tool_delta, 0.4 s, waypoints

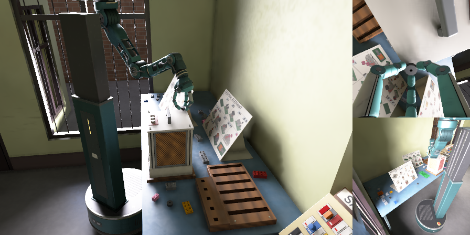R 35 505 1144, -1 100 0, -67 0 74, 29, tips 0 -23 152, 19 11 152, -20 12 152. Base. Camera 1565, 0 44 90, 100 1 0

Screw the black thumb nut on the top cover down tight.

R501500500500500543479t500507497i490495496m509495496 B500500500
